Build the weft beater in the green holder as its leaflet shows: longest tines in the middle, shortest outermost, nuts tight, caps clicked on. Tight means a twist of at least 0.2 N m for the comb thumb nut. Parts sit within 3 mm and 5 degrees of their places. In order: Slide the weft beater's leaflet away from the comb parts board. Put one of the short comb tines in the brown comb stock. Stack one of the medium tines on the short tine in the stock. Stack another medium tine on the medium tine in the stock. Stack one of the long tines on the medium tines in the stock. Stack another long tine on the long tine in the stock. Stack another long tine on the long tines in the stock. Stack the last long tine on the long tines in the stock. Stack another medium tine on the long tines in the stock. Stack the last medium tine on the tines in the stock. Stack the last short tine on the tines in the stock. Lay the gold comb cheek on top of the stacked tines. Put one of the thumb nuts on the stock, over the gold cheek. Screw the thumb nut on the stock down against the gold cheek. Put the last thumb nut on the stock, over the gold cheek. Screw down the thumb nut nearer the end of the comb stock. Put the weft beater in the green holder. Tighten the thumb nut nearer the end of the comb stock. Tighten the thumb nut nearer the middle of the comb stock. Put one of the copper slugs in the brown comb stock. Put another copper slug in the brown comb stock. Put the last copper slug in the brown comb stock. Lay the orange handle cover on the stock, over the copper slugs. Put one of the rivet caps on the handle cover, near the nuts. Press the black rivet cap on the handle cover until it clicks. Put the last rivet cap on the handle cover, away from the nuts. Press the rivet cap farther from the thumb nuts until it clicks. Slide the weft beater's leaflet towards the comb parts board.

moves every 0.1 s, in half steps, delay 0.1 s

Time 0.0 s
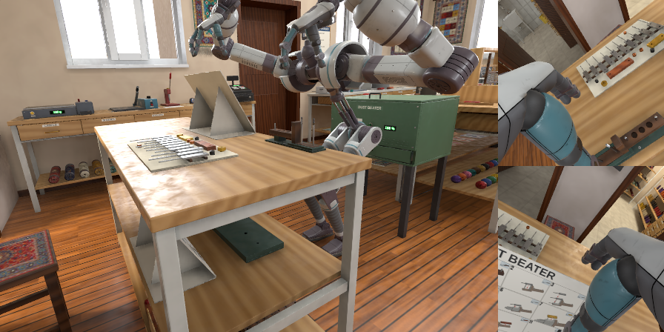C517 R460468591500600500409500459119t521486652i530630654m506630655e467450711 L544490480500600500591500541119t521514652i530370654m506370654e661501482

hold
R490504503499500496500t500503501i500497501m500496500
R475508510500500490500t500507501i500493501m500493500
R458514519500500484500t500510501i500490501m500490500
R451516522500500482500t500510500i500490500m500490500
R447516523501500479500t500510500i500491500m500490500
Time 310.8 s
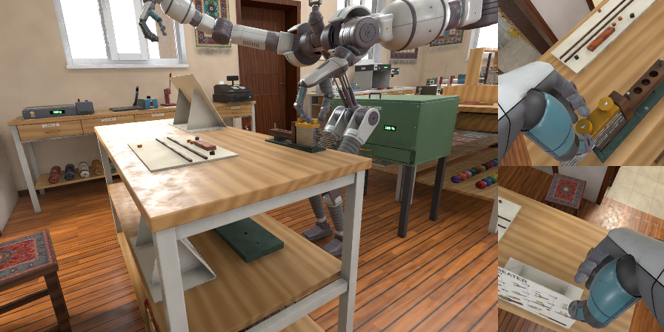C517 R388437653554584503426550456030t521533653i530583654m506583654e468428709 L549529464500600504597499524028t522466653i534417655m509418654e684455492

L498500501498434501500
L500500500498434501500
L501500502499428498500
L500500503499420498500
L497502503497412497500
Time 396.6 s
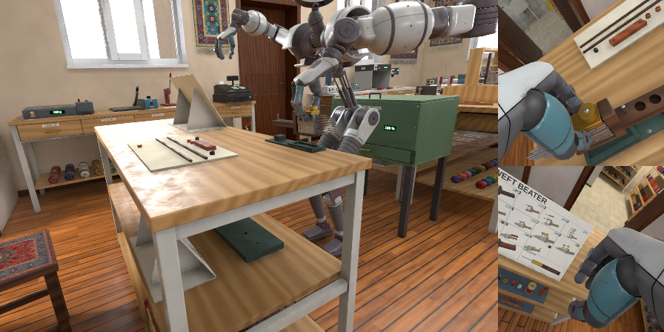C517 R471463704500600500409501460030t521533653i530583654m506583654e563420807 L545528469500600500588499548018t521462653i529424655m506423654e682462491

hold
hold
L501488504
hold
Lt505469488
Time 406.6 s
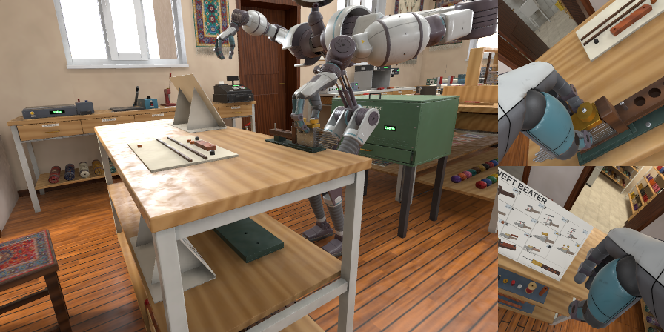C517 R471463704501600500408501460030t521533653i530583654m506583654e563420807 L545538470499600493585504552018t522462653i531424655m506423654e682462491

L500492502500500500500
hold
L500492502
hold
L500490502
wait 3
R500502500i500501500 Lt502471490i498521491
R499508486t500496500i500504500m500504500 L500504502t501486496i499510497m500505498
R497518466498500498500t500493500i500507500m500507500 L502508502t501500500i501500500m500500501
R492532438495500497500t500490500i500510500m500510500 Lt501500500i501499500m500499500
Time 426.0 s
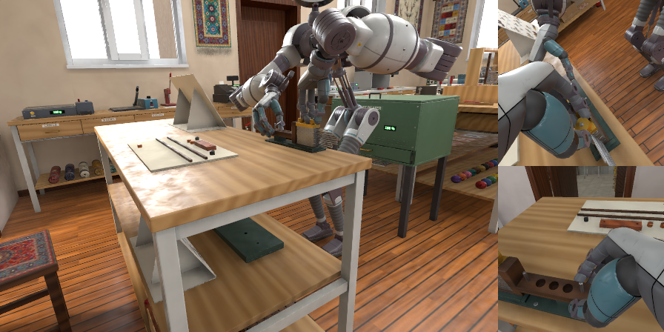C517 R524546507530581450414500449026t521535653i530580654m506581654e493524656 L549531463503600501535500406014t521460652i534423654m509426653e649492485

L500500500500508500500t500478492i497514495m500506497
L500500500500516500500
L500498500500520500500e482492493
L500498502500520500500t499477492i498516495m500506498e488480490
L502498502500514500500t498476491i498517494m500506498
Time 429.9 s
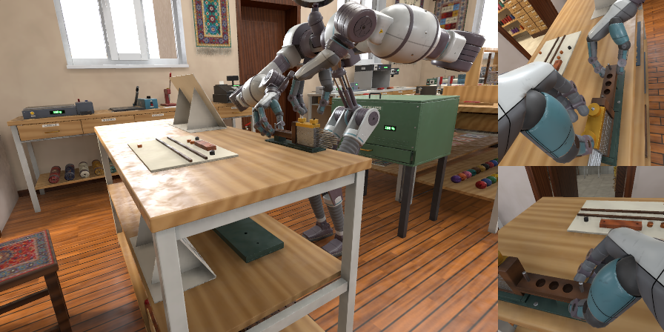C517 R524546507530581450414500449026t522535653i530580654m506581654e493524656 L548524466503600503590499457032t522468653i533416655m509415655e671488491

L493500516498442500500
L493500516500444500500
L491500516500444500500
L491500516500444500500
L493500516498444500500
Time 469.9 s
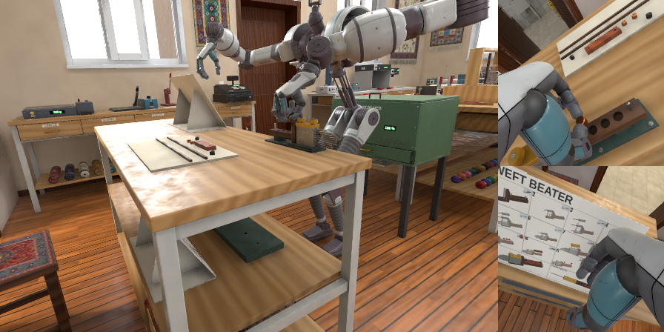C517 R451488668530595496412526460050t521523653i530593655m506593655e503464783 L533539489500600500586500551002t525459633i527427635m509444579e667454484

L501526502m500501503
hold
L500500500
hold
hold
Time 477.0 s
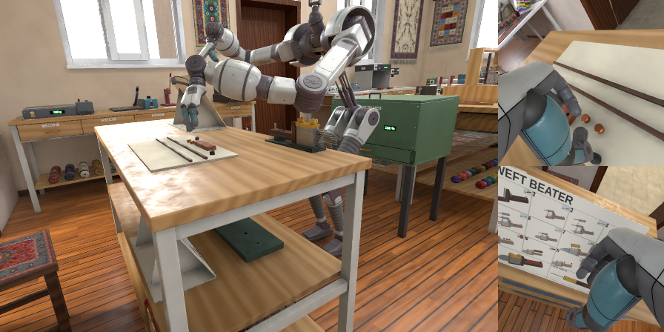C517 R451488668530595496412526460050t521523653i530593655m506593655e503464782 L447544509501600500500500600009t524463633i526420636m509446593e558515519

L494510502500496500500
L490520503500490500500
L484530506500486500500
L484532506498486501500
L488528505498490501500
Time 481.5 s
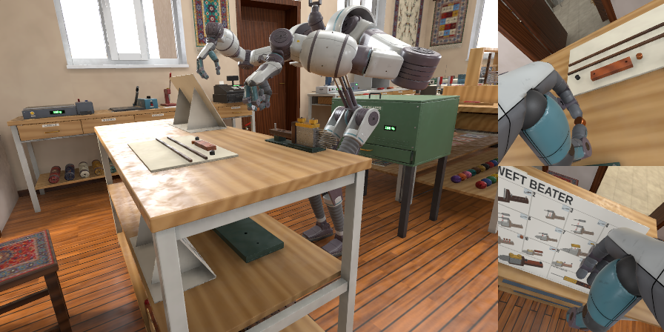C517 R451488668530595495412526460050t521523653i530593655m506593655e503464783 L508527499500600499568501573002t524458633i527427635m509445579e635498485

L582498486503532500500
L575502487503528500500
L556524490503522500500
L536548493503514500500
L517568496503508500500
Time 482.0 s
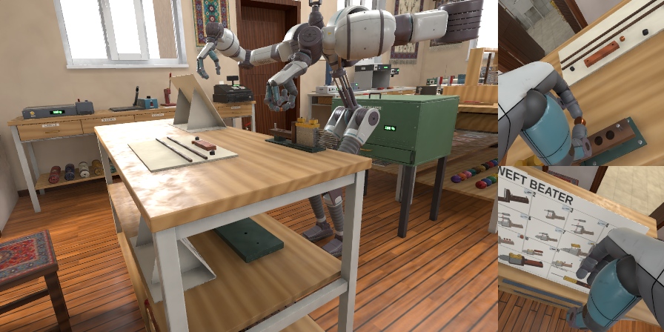C517 R452488668530595495412526460050t521523653i530593655m506593655e503464783 L529530495500600499585500552002t524458633i527427635m509445579e663466483

L506568495
L502556499
L500536500
L501520502
hold
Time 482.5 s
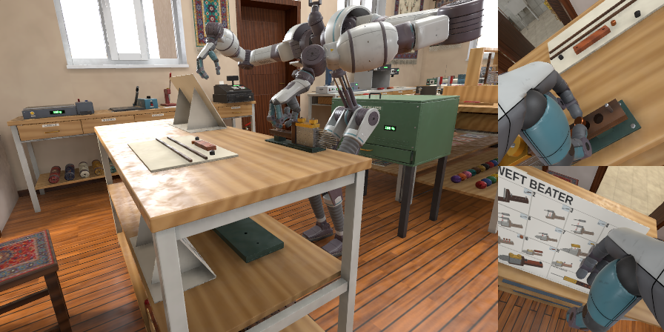C517 R451488668530595496412526460050t521523653i530593655m506593655e503464782 L530543495500600500587500550002t524458633i527427635m509445579e664466484

hold
hold
L499504498
L497508500500498500500
L497512500
L499510498
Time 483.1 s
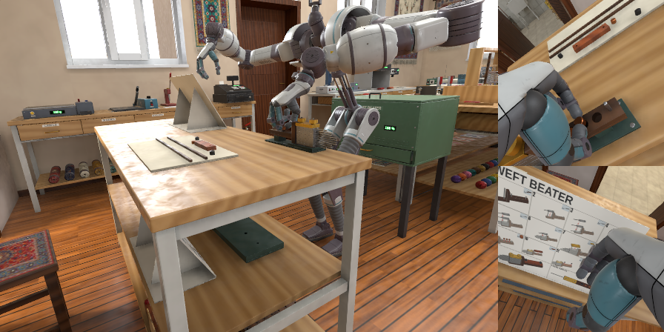C517 R451488668530595496412526460050t521523653i530593655m506593655e503464782 L530545495500600500586500551002t524458633i527427635m509445579e664467484

hold
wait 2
L500502500
L500504500
L500506500
L500500500
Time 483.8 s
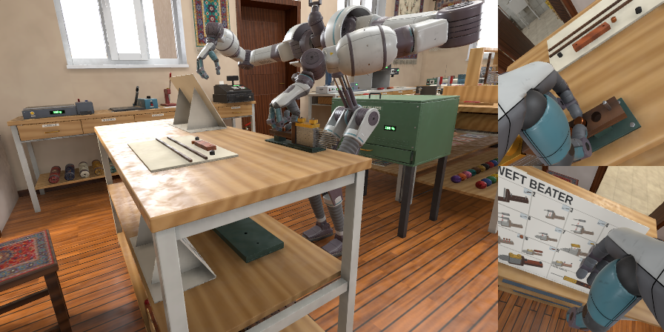C517 R451488668530595496412526460050t521523653i530593655m506593655e503464782 L530546495500600500586500551002t524458633i527427634m509445579e664468484

hold
hold
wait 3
L501500502
L501500504
hold
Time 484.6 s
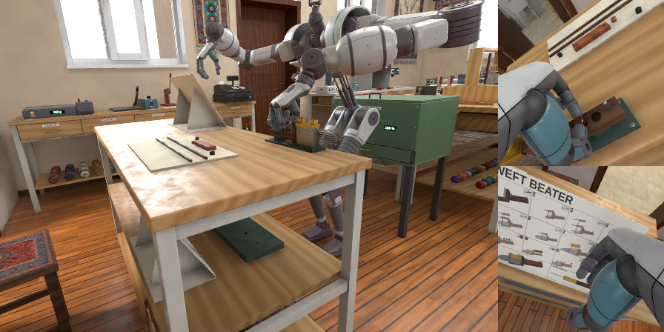C517 R451488668530595496412526460050t521523653i530593655m506593655e503464783 L530546495500600500586500551002t524458633i527427634m509445579e664468484

hold
hold
Lt500498499i500502499
Lt500499500i500501500
Lt500501500i500499500
hold
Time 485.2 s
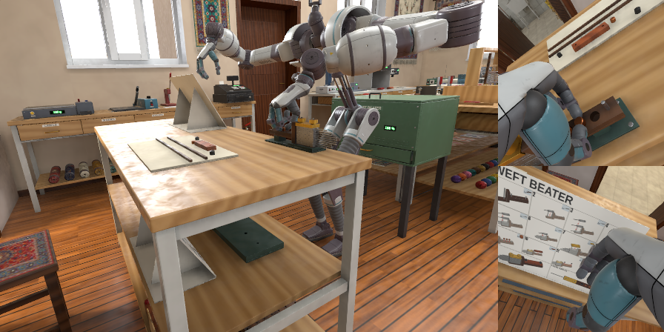C517 R451488668530595496412526460050t521523653i530593655m506593655e503464782 L530546495500600500586500551003t524459633i527427635m509445579e664468484

Lt500501500i500499500
Lt500501500i500499500
Lt500502500i499498500
Lt500502499
Lt501500500i500498500
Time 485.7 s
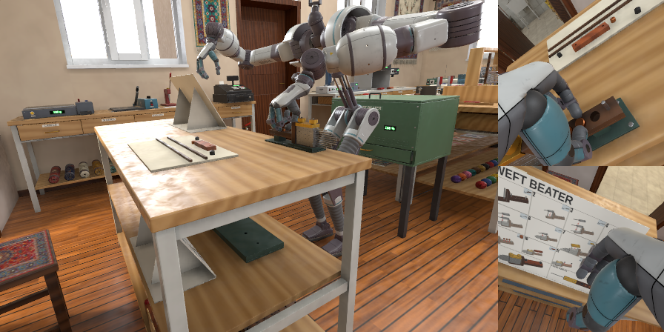C517 R451488668530595496412526460050t521523653i530593655m506593655e503464782 L530546495500600500586500551005t524461633i527425635m509445579e664468484

hold
Lt500499500
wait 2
L500482500t500502500i500499500
L500460500
L499432498i500498500m500501505
L497416500m500500507
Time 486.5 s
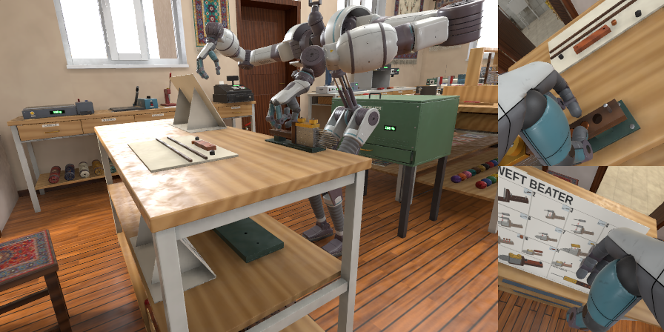C517 R451488668530595496412526460050t521523653i530593655m506593655e503464782 L530544495500600500586500551008t524462633i527423634m509445579e664466484

L487418500502498499500m500500507
L473436502502494499500m500500507
L450468500499488498500i500500501m500500506
L432492502499484498500m500500505
L417504504500482500500
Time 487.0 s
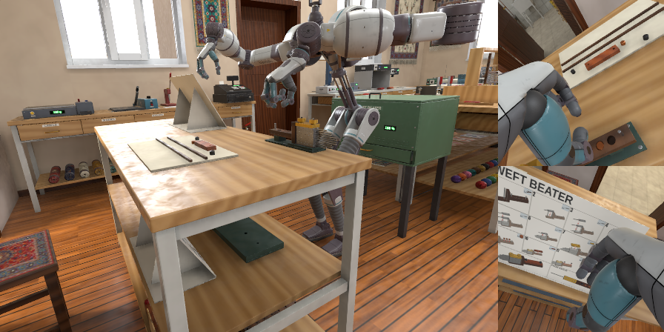C517 R452488668530595496412526460050t521523653i530593655m506593655e503464782 L525525495500600500584500555009t524463633i527421635m509445590e660471483

L406504505500480500500e377622511
L397508507499476498500e361604517
L391512510497476500500m500500501
L388518509497474500500
L389526507497474500500
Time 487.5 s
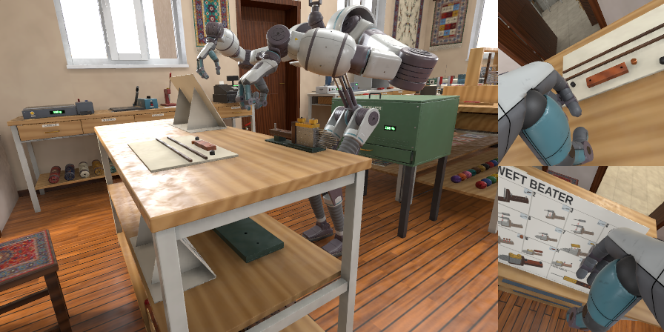C517 R451488668530595496412526460050t521523653i530593655m506593655e503464782 L501526497501600501572499569009t524463633i527421635m509445593e629501486

L389532507497474500500
L391536507497476500500
L393540508497476500500e385528543
L394544507496476501500e392520545
L401544506497478503500
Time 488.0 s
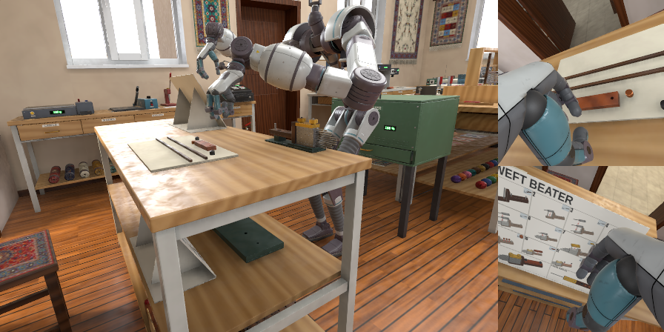C517 R451488668530595496412526460050t521523653i530593655m506593655e503464782 L473534498502600502555498583009t524463633i527421635m509445593e596513497

L414540506497480503500
L433532504498484501500
L453524503498488501500
L472516500497492503500
L487510500
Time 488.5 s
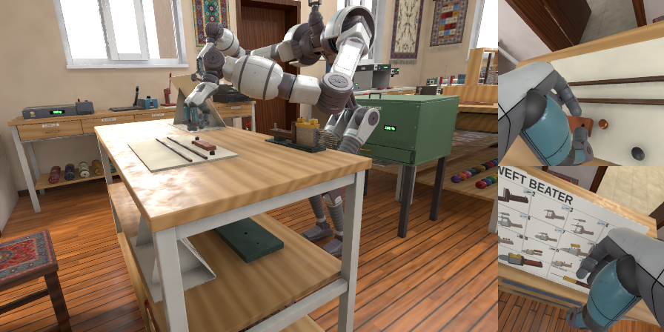C517 R451488668530595496412526460050t521523653i530593655m506593655e503464782 L453542500501600501541498591009t524463633i527421635m509445593e575516507

hold
L500500500
hold
L497506503
L491520505
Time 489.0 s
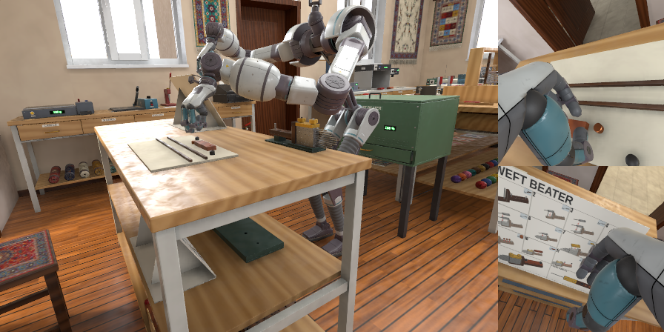C517 R451488668530595496412526460050t521523653i530593655m506593655e503464783 L452544500500600500540500592009t524463633i527421635m509445593e574517508

L486534509
L488538510
L492532506e498506504
L497524503
L499520498
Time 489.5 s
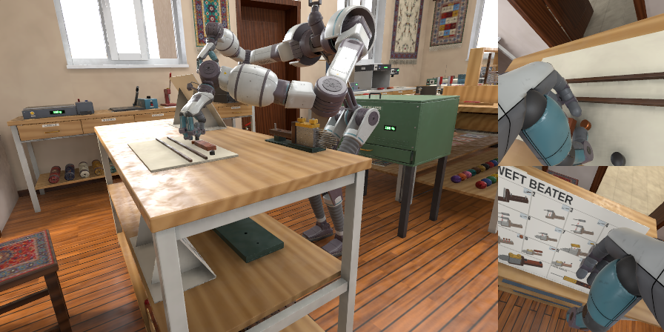C517 R451488668530595496412526460050t521523653i530593655m506593655e503464783 L449551502501600500540499592009t524463633i527421635m509445593e573519511

L500520500
L500516500
hold
Li499499500
hold
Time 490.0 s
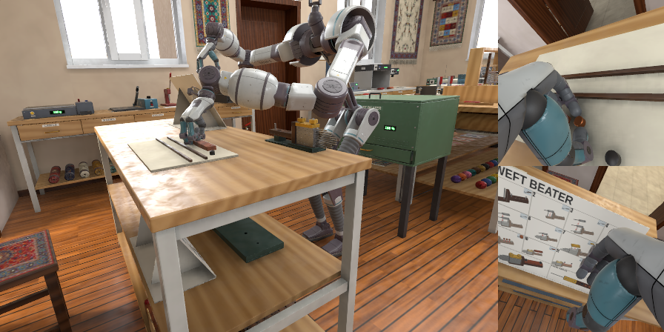C517 R451488668530595496412526460050t521523653i530593655m506593655e503464782 L449555501500600500540500592009t524463633i527421635m509445593e573520511

hold
Lt500497501i500502501
Lt500495501i501504501
Lt500496500
Lt500496499i501505500
Lt500502500i500502500
Lt500500499i500501499m500500499
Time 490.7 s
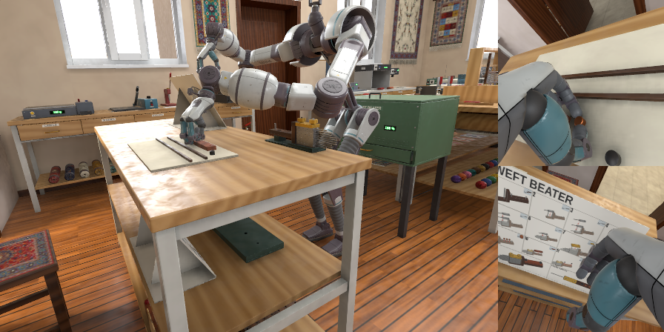C517 R451488668530595496412526460050t521523653i530593655m506593655e503464782 L449555501500600500540500592003t524459633i527425635m509445593e573520511

Lt500498498i500502498m500500496
Lt500495497i500504498
Lm500500496
Lt501496499m500500496
Li501504499m500500496
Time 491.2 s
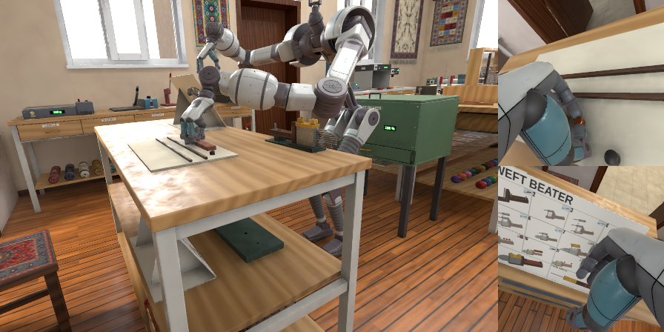C517 R451488668530595496412526460050t521523653i530593655m506593655e503464783 L449555502500600500540500592002t524458632i527426634m509445589e573520511

Lt501496499m500500496
Lm500500496
L500494500t501495499m500500496
L500480500
L504462499500502500500i501505499m500499497
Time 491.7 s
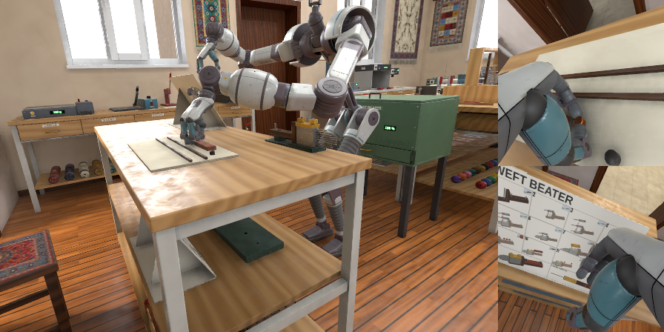C517 R451488668530595496412526460050t521523653i530593655m506593655e503464782 L449555502500600500540500592002t524458632i527427635m509445583e573520511

L517450499500506500500
L537444498500508500500
L561446499500514500500e555482460
L580448499502518499500
L591448497502520499500
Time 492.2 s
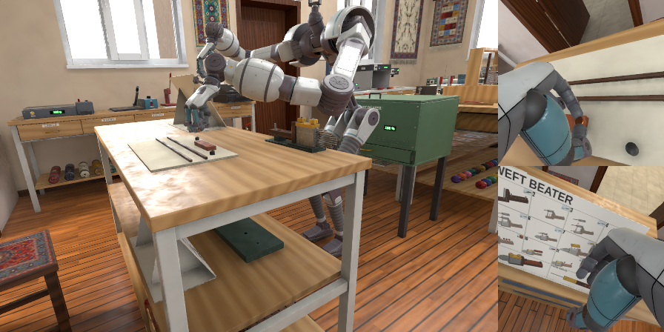C517 R451488668530595496412526460050t521523653i530593655m506593655e503464783 L454544502500600500544500590002t524458633i528427636m509444579e579517506

L598452499502522499500
L600454498502524499500
L604464500502524499500e607468453
L607472497503524497500e615460454
L610478498503524497500i500505497m500500499
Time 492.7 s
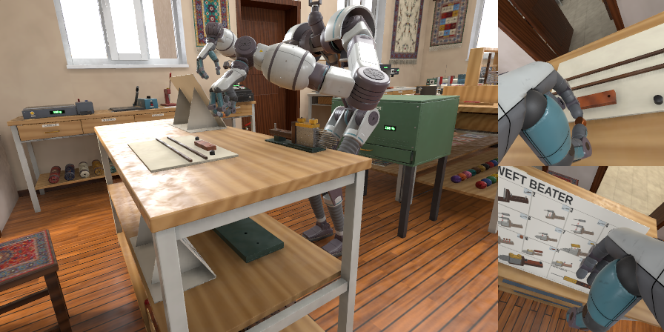C517 R451488668530595495412526460050t521523653i530593655m506593655e503464783 L480531501500600499562501578002t524458633i528427636m509444579e604512494

L610484498503526497500
L611490499502526499500
L611494499502526499500
L608498499503524497500e643394478
L600500498504522499500
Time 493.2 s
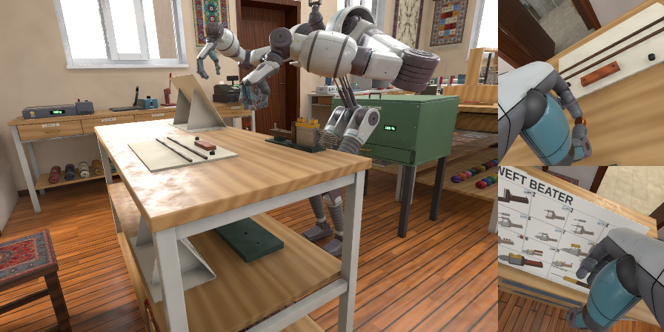C517 R451488668530595495412526460050t521523653i530593655m506593655e503464783 L508527501500600499578501563002t524458633i527427635m509444578e638497485

L582508499503518500500
L557534500502512499500
L531558500502508499500
L513570500
L504564499
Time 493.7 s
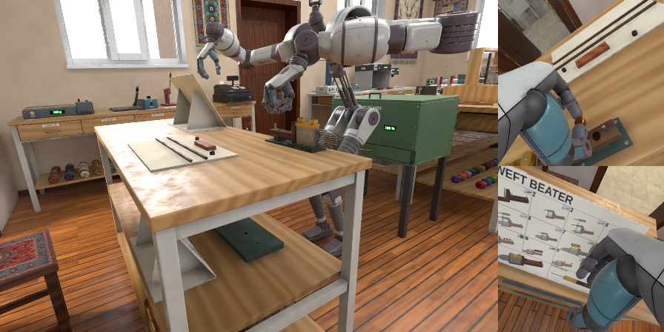C517 R452488668530595495412526460050t521523653i530593655m506593655e503464783 L527533501501600499586500551002t524458633i527427635m509444578e661473483

L502548499
L500530500
L498512501
L501504502
hold
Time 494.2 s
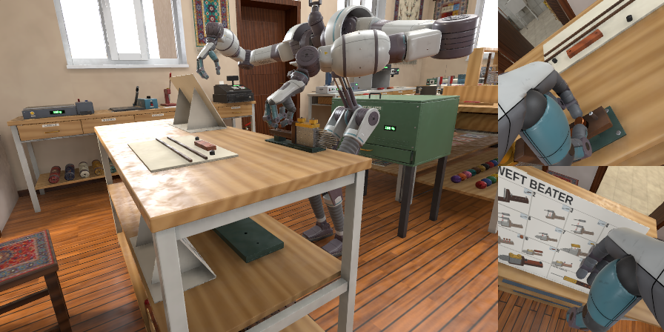C517 R451488668530595496412526460050t521523653i530593655m506593655e503464783 L527543501501600500586499550002t524458633i527427635m509444578e661476484

L500500500
L499502498
L500506497
L499510496501500502500
L500512497
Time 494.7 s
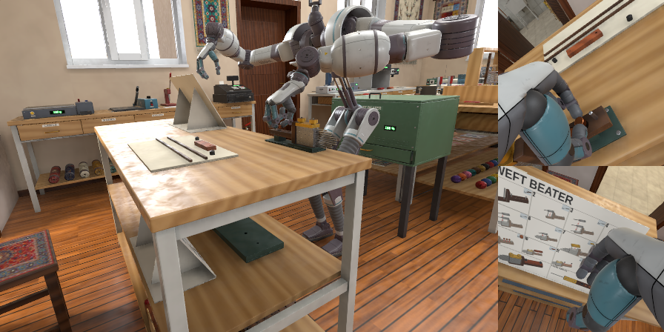C517 R451488668530595496412526460050t521523653i530593655m506593655e503464783 L527544501501600500586499550002t524458633i527427635m509444578e661476484

L500512500
hold
hold
hold
L499500498
hold
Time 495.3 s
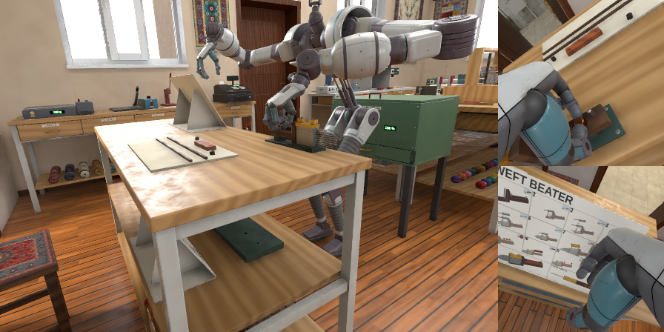C517 R451488668530595496412526460050t521523653i530593655m506593655e503464783 L527546500500600500586500550002t524458633i527427635m509444578e661477484

hold
hold
L500500500
L500498500
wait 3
Lt500497499i500503499
Lt499500500i500501500
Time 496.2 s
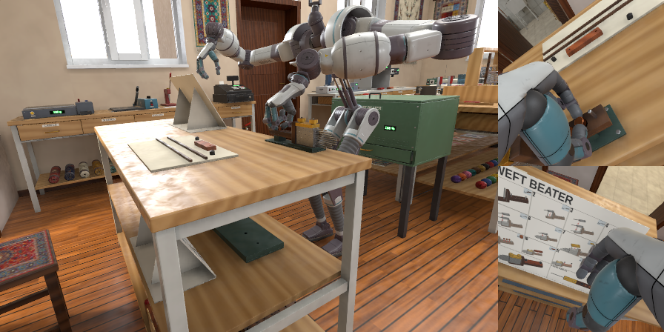C517 R451488668530595496412526460050t521523653i530593655m506593655e503464783 L527546500500600500586500550002t524458633i527427635m509444578e661477484

Lt500501500i500499500
hold
Lt501501500i500499500
Li500499500
Lt500502499i500498499
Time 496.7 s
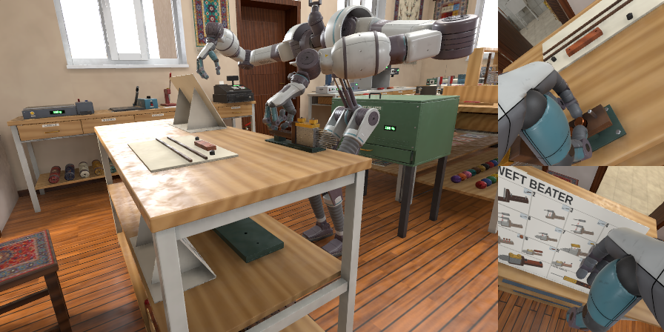C517 R451488668530595496412526460050t521523653i530593655m506593655e503464783 L527546500500600500586500550005t524460633i527426635m509444578e661477484

hold
Lt500501500i500499500
Li500499500m500501506
Li500499501m500502509
Lm500501510
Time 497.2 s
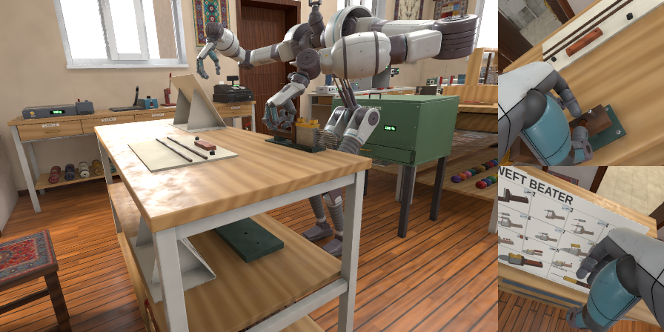C517 R451488668530595496412526460050t521523653i530593655m506593655e503464783 L527546500500600500586500550007t524462633i527424635m509445580e661477484

Lm500500507
Lm500500505
hold
L500492500
L500478500
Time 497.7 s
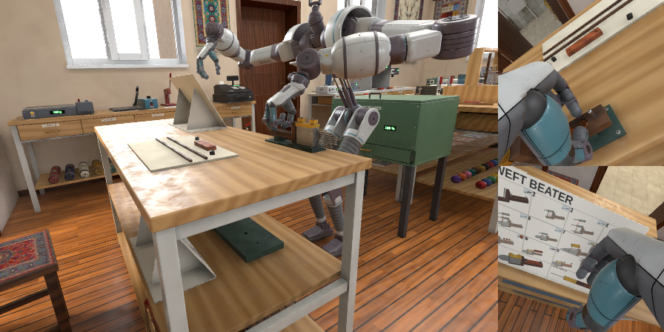C517 R451488668530595496412526460050t521523653i530593655m506593655e503464783 L527546500500600500586500550007t524462633i527423635m509446592e661477484

L498458501
L498440501
L500432500m500500501
L500434500
L500448500
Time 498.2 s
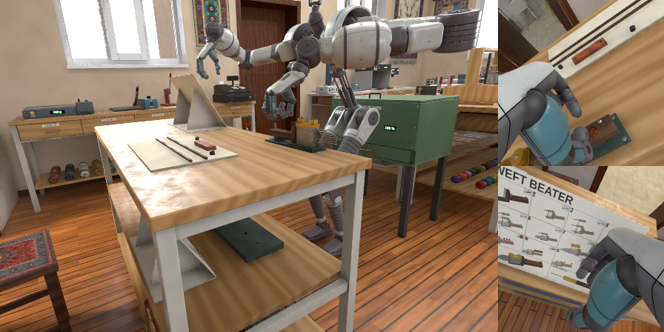C517 R451488668530595496412526460050t521523653i530593655m506593655e503464782 L527534500500600500586500550007t524462633i527423635m509446592e662472484

L500464500
L500482500
L499492498
hold
L500500500
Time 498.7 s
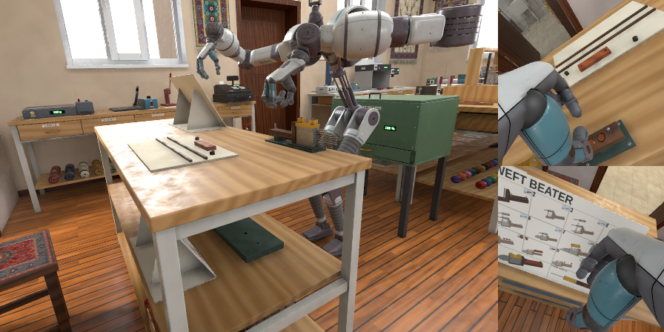C517 R451488668530595496412526460050t521523653i530593655m506593655e503464782 L527526500500600500586500550007t524462633i527423635m509446593e662469483

hold
Lt500500501i499498502
Lt500509510i497488512
Lt500527519i495469519
Lt499540517i496457513
Lt500539507i499466503
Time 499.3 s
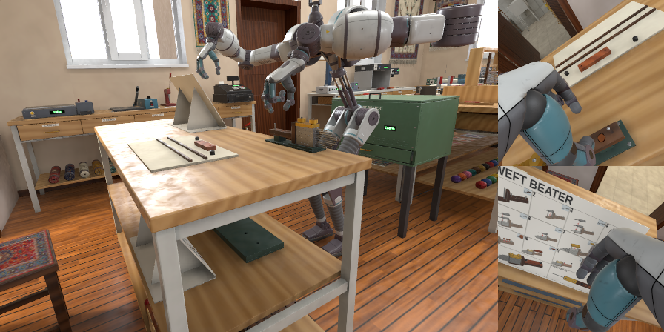C517 R451488668530595496412526460050t521523653i530593655m506593655e503464783 L527526500500600500586500550038t524481649i522398654m509446593e662469483

Lt498524500i500484499
Lt498511498i501493498
Lt498504499i500497499
hold
L500494500t499493501i499509502
